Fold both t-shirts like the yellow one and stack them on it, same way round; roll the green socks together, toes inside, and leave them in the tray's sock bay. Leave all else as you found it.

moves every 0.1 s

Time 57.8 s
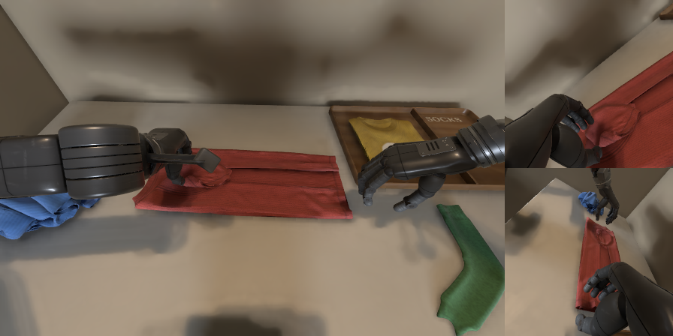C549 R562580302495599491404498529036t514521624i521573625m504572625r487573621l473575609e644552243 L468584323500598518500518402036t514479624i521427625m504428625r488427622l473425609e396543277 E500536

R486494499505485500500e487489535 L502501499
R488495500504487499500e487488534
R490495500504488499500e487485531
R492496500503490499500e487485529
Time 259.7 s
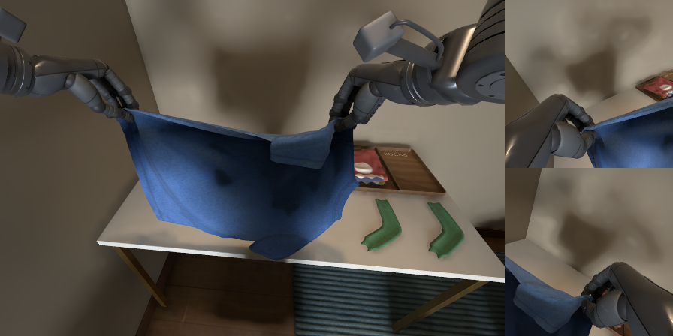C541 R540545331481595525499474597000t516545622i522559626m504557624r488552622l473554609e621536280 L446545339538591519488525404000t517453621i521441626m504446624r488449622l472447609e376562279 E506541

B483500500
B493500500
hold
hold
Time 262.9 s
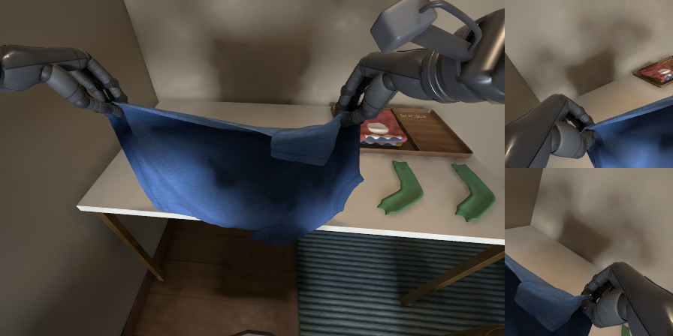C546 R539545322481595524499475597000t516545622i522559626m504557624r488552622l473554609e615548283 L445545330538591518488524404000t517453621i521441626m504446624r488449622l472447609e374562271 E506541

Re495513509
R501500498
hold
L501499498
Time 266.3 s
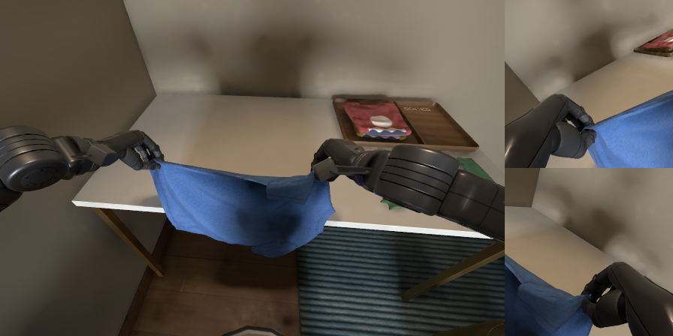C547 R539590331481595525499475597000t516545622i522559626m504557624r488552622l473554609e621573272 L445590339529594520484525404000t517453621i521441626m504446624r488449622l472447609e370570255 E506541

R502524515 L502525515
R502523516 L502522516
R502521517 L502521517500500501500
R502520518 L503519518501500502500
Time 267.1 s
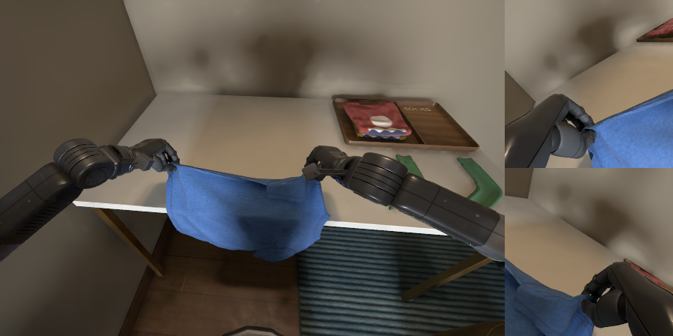C547 R540606346481595524499475597000t516545622i522559626m504557624r488552622l473554609e618581271 L447606354526594521483525405000t517453621i521441626m504446624r488449622l472447609e379586263 E506541

R502513520 L502513520500499501500
R502511520 L502511519
R502510518 L502510518501500501500
R502509517 L502509517501500501500
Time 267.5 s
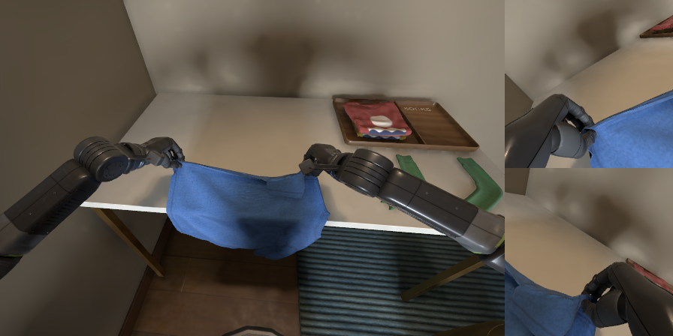C547 R541611354481595524499475597000t516545622i522559626m504557624r488552622l473554609e615583273 L447611362524595521483525405000t517453621i521441626m504446624r488449622l472447609e384591268 E506541

R502508515 L502508515
R502504509 L501504509
L501500503
hold
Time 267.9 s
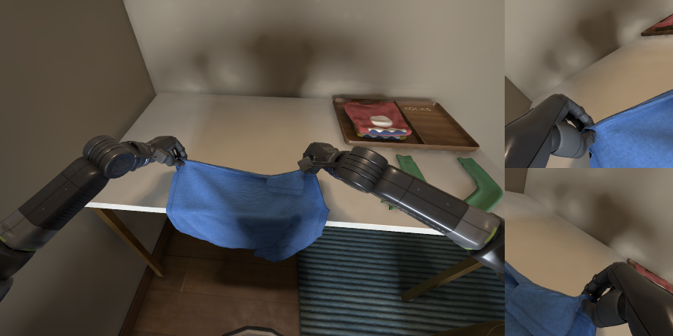C547 R541613358481595525499475597000t516545622i522559626m504557624r488552622l473554609e613584274 L448613365524595521483525405000t517453621i521441626m504446624r488449622l472447609e386593270 E506541

hold
hold
hold
hold
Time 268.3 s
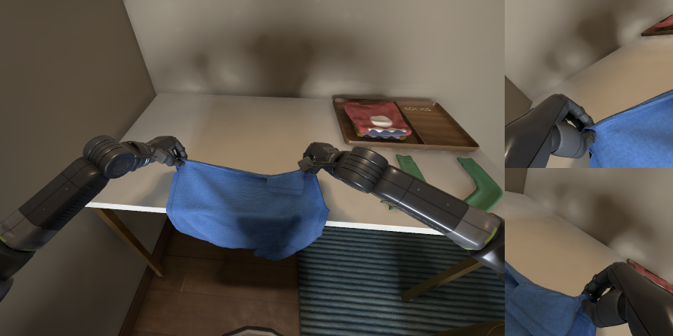C547 R541613358481595525499475597000t516545622i522559626m504557624r488552622l473554609e613584274 L448613365524595521483525405000t517453621i521441626m504446624r488449622l472447609e386593270 E506541

L499499499
hold
hold
hold
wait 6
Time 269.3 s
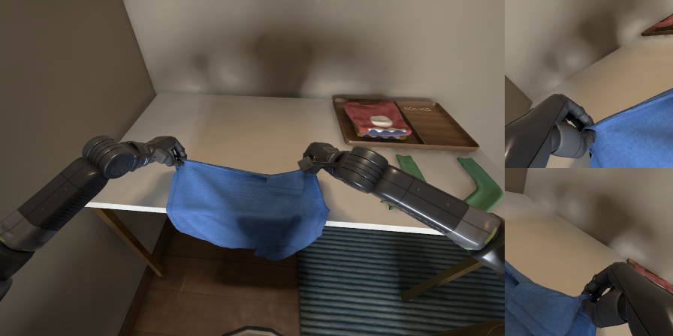C547 R541613358481595525499475597000t516545622i522559626m504557624r488552622l473554609e613584274 L447613365524595521483525405000t517453621i521441626m504446624r488449622l472447609e386593270 E506541

B503500500
B510500500
B521500500
L501500502 B532500500
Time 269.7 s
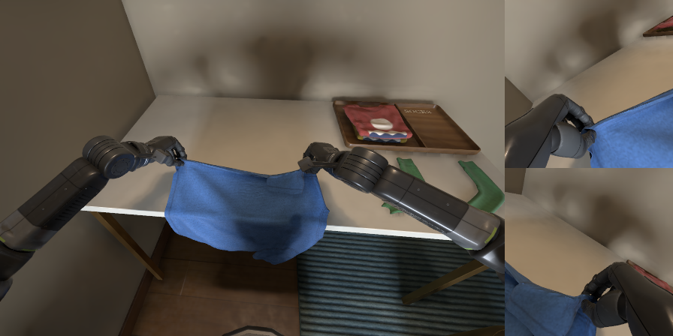C546 R541613358481595525499474597000t516545622i522559626m504557624r488552622l473554609e613584274 L447613366524595522483526405000t517453621i521441626m504446624r488449622l472447609e386593270 E506541

B541500499
B549500499
B555501499
B560501500
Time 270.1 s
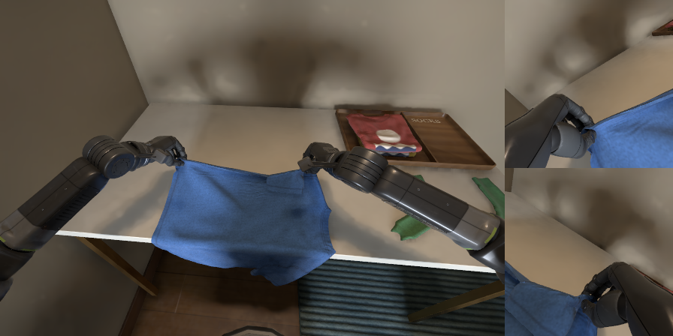C547 R541613358481595525499474597000t516545622i522559626m504557624r488552622l473554609e613584272 L447613365524595521483526405000t517453621i521441626m504446624r488449622l472447609e386593267 E506541

R500500501 B562500500
B562500499
B561501499
B557501499
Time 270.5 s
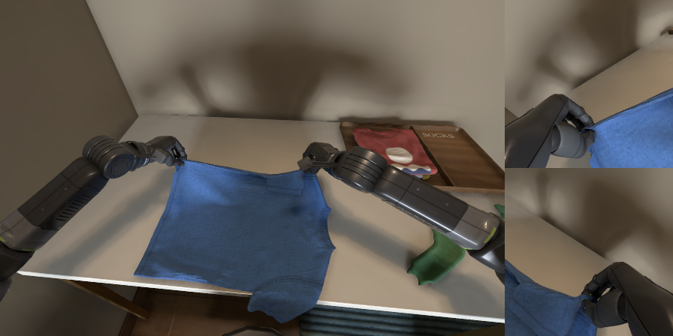C547 R541614358481595525499475597000t516545622i522559626m504557624r488552622l473554609e613584271 L447613365524595521483525405000t517453621i521441626m504446624r488449622l472447609e386592267 E506541

B552500500
B546500500
B539500500
B530500499
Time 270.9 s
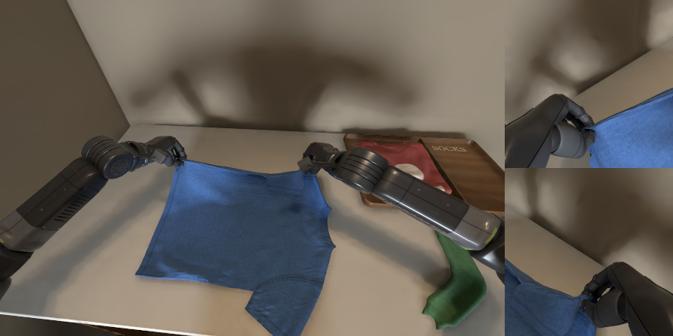C547 R541613357481595525499475597000t516545622i522559626m504557624r488552622l473554609e613584272 L447613365524595521483525405000t517453621i521441626m504446624r488449622l472447609e386592267 E506541

B519500499
hold
hold
hold
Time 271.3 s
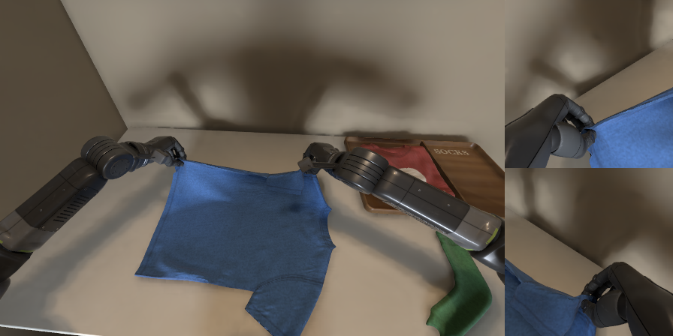C547 R541613357481595525499475597000t516545622i522559626m504557624r488552622l473554609e614584273 L447613364524595521483525405000t517453621i521441626m504446624r488449622l472447609e386592269 E506541

hold
hold
hold
hold
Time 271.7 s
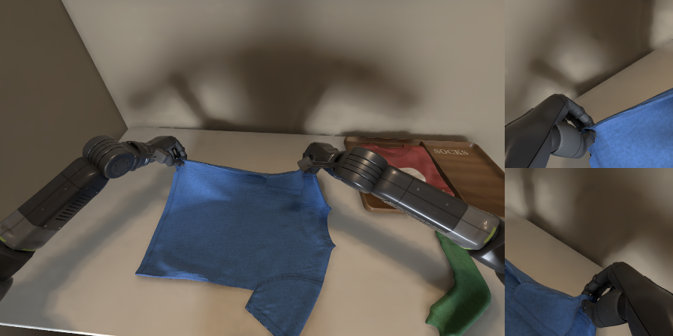C547 R541613358481595525499475597000t516545622i522559626m504557624r488552622l473554609e613584274 L447613365524595521483525405000t517453621i521441626m504446624r488449622l472447609e386593270 E506541

hold
hold
hold
hold
hold
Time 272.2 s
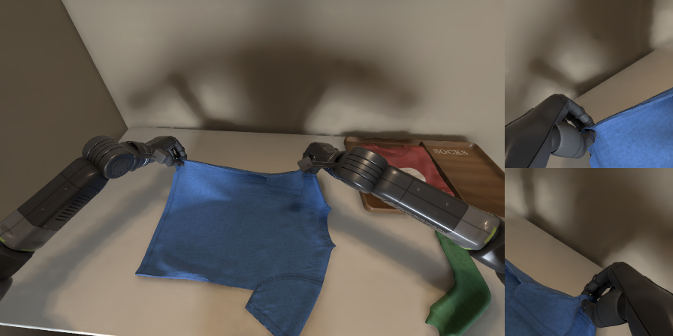C547 R541613358481595525499475597000t516545622i522559626m504557624r488552622l473554609e613584274 L447613365524595521483525405000t517453621i521441626m504446624r488449622l472447609e386592270 E506541

R501499504 L501499503
R501499508 L501499508
R501499512 L501499512
R501499514 L501499514
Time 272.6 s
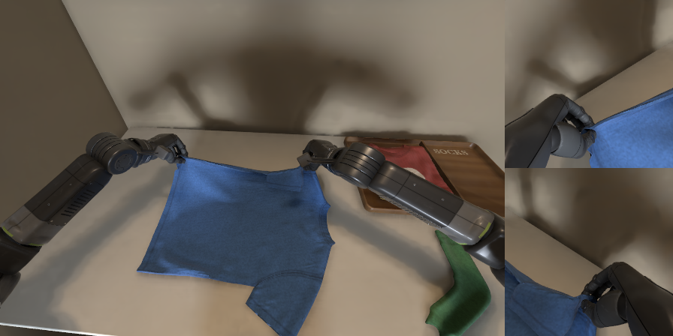C547 R541614361481595525499475597000t516545622i522559626m504557624r488552622l473554609e612584276 L448614369524595521483525405000t517453621i521441626m504446624r488449622l472447609e388593272 E506541

R501499516 L501499515501500501500
R501499517 L501499516
R502499517 L501499516
R501499517 L501499516
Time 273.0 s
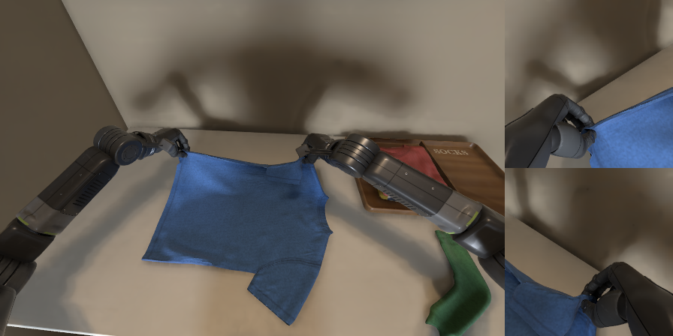C547 R541614369481595525499475597000t516545622i522559626m504557624r488552622l473554609e609584279 L448614376523595522483526405000t517453621i521441626m504446624r488449622l472447609e391594277 E506541

R502500516 L501499515500499501500
R501500515 L501499515
R502499513 L501499513
R502499511 L500499510
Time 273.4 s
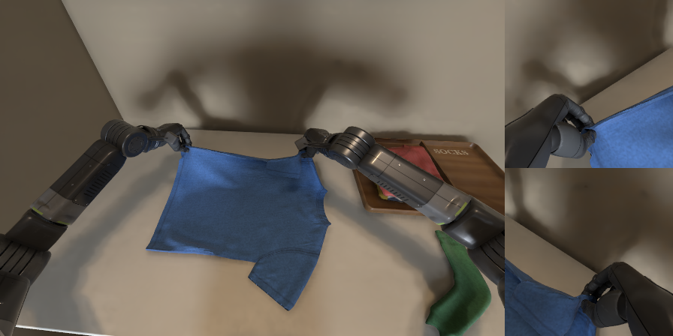C547 R542614375481595525499475597000t516545622i522559626m504557624r488552622l473554609e606583281 L448614382522595521484525405000t517453621i521441626m504446624r488449622l472447609e395594281 E506541

R501499506 L500499505
hold
hold
hold
R501499499
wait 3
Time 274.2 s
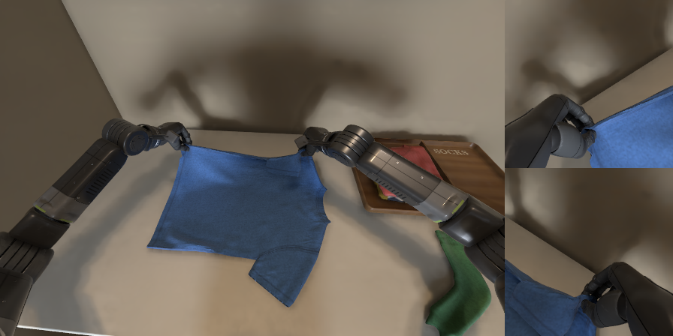C547 R542614376481595525499475597000t516545622i522559626m504557624r488552622l473554609e605583282 L448614383522595522484525405000t517453621i521441626m504446624r488449622l472447609e396594282 E506541

R500495495501500500500 L500495496501500500500
R500491491 L500491492
R500488488502500500500 L500487489502500500500
R499488487502500500500e507495497 L500487487502500500500
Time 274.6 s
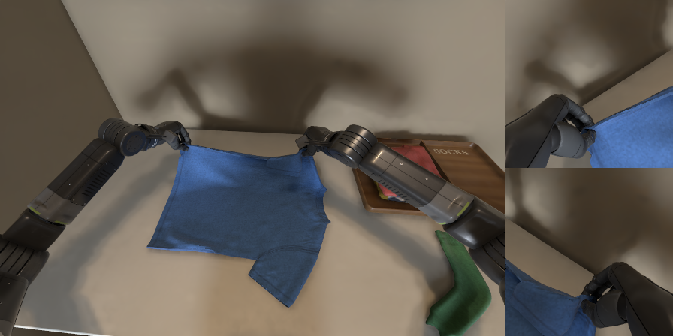C547 R542611373481595526499473596000t516545622i522559626m504557624r488552622l473554609e607583281 L448611380522595523484527405000t517453621i521441626m504446624r488449622l472447609e394593281 E506541

R499488486502500500500 L499487487502500499500
R499488486502500500500 L499488486502500499500
R499488484502500500500 L499488485502500500500
R499489483502501500500 L499489483502499500500
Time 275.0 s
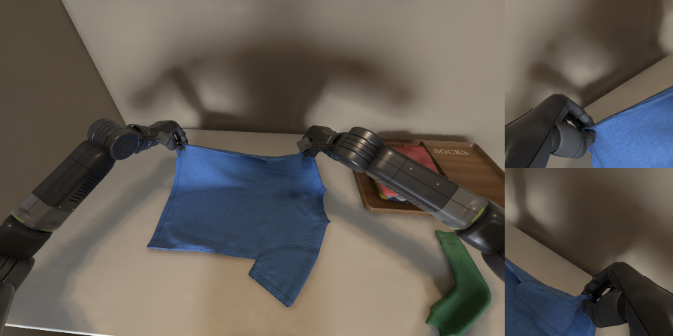C547 R541607368482594529499470596000t516545622i522559626m504557624r488552622l473554609e610581279 L447607375523594526484530406000t517453621i521441626m504446624r488449622l472447609e391592277 E506541

R499490481 L499489481
R499491480502500500500 L499490480502500499500
R499491479 L499491479
R499491478502500500500 L499491478502500500500
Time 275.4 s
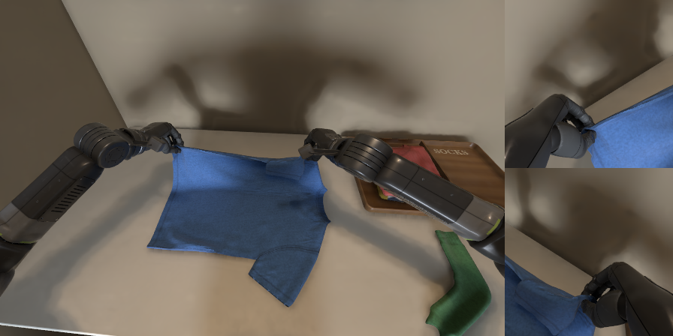C547 R541604361482593532500468595000t516545622i522559626m504557624r488552622l473554609e613582276 L447603368523593528485532407000t517453621i521441626m504446624r488449622l472447609e386591272 E506541

R499491476 L499492476
R499492475501500500500 L499492476501500500500
R498493475501500501500e508498492 L499494475501500499500
R498495476502501500500e507498492 L499495476
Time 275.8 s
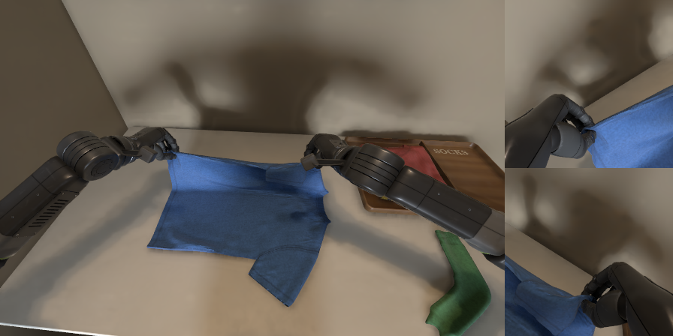C547 R540601351482592533500466594000t516545622i522559626m504557624r488552622l473554609e616582273 L446601359523592530485534407000t517453621i521441626m504446624r488449622l472447609e381588265 E506541

R498497476e506500492 L499497476501500500500
R499498477501500500500e506502492 L499497477502500500500
R499499477501500501500e506503491 L498499477
R499499477502500500500 L498499478501500500500
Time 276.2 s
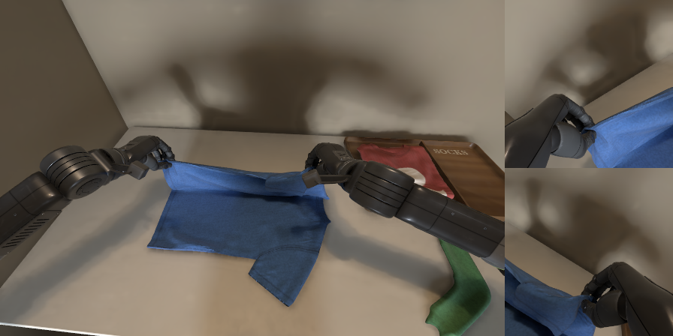C547 R539600342482592535501464593000t516545622i522559626m504557624r488552622l473554609e619582269 L445600350524592532486536408000t517453621i521441626m504446624r488449622l472447609e376585258 E506541

R499499478 L499499478501499500500
R499501479501500500500 L499500479502499499500e489484482
R498500480 L499500480e489482483
R499500481501500500500 L499500482501500500500e490483484
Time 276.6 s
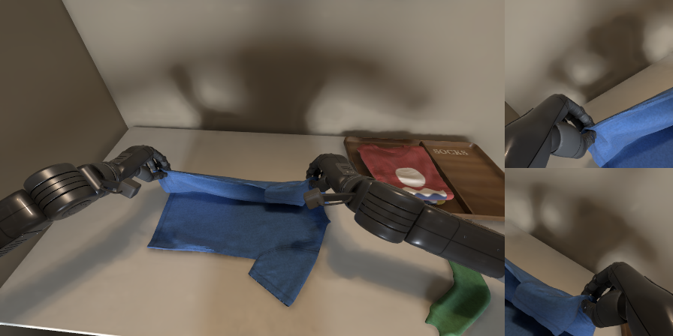C547 R539600334482591537501462593000t516545622i522559626m504557624r488552622l473554609e620584266 L445600342524591535487538409000t517453621i521441626m504446624r488449622l472447609e371579250 E506541

R499501482501500500500 L499500483e492487485
R500501484502501500500 L499501483501500500500e493487485
R499501485 L499501485
R499501487 L500501487501500500500
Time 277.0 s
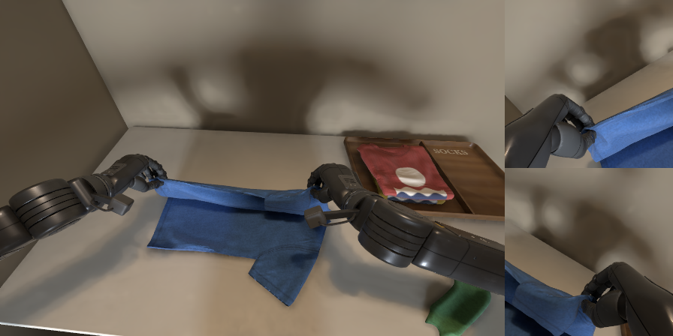C547 R538600328482590539502460592000t516545622i522559626m504557624r488552622l473554609e621585264 L444601335524590536487539409000t517453621i521441626m504446624r488449622l472447609e369573245 E506541

R500500492 L500500492
hold
hold
hold
